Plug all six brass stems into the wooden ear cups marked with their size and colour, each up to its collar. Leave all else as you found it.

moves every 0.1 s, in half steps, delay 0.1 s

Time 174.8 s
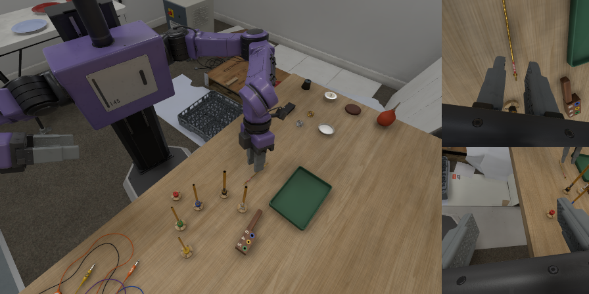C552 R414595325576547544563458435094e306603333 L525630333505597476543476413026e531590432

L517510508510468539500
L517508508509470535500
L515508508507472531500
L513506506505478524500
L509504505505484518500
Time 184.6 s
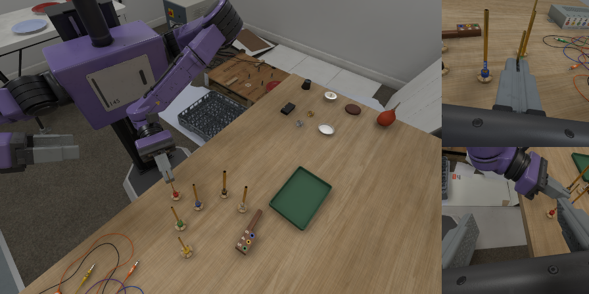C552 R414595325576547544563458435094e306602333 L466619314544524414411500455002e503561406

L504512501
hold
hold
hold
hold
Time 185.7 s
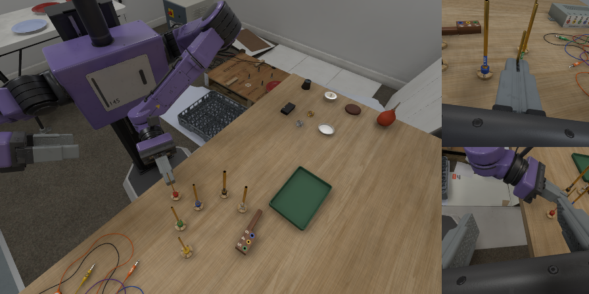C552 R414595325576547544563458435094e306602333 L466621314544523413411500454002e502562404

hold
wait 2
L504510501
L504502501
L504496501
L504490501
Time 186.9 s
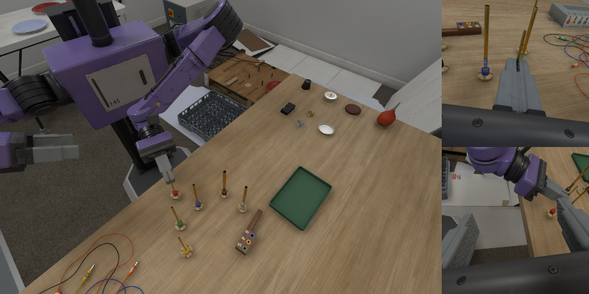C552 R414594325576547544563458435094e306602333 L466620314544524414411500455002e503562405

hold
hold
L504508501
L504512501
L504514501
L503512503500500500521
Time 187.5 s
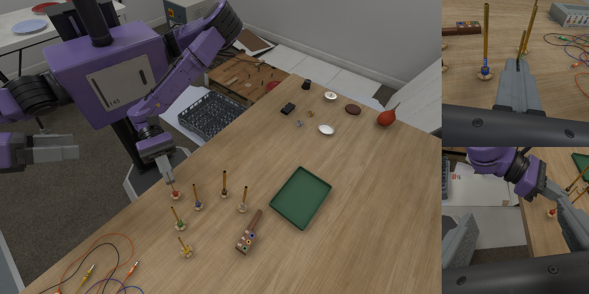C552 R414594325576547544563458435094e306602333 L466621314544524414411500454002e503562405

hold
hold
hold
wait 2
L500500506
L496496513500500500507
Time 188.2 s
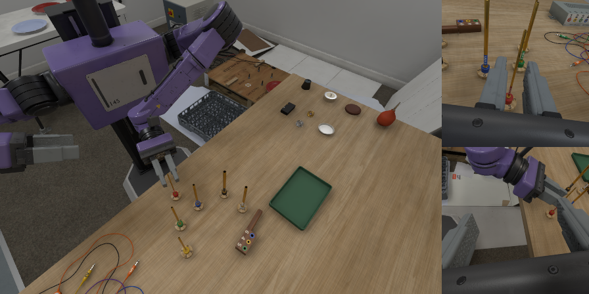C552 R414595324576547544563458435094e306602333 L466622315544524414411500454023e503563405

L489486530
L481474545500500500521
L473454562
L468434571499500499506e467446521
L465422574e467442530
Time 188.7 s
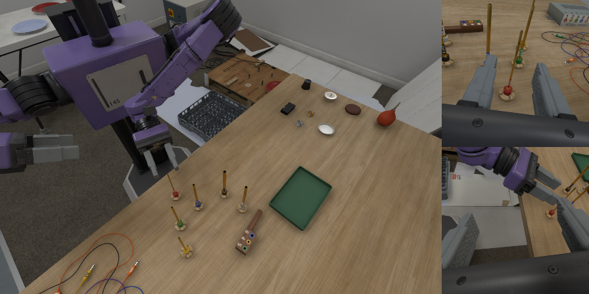C552 R414595324576547544563458435094e306602333 L463617322544524414411500455050e502559407

L469420569e469446531
L476436556
L485454540
L493474523
hold
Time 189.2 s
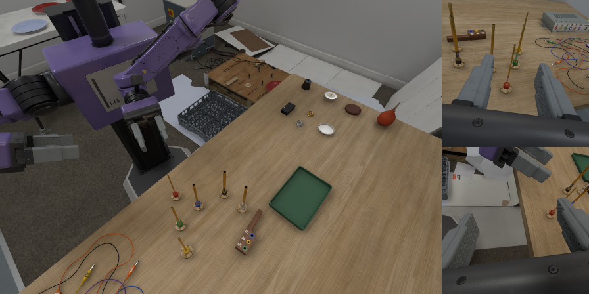C552 R414594325576547544563458435094e306602333 L457604333544524413411500455050e501550416

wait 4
L504502501
L506502500
L506500500
hold
hold
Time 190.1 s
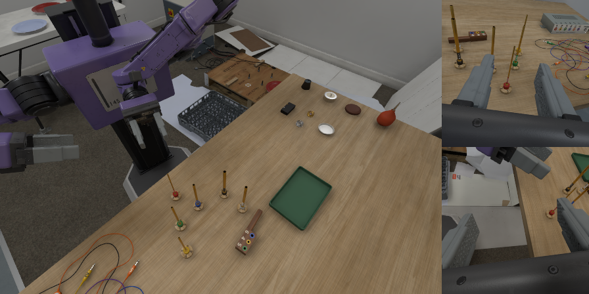C552 R414595324576547544563458435094e306602333 L457602334544524413411500455050e501549417

hold
hold
hold
hold
hold
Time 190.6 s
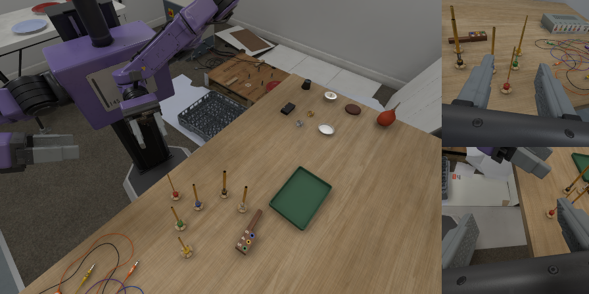C552 R414595324576547544563458435094e306602333 L457602334544524413411500455050e501549417

hold
hold
hold
hold
hold
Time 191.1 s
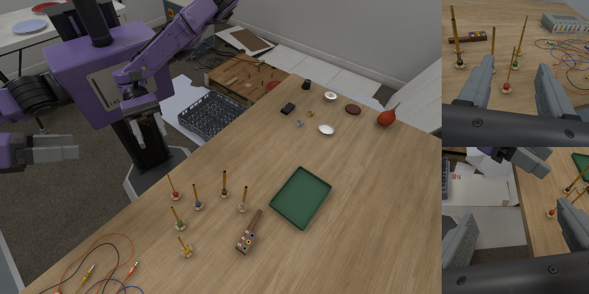C552 R414595324576547544563458435094e306602333 L457602334544524413411500455050e501549417

done
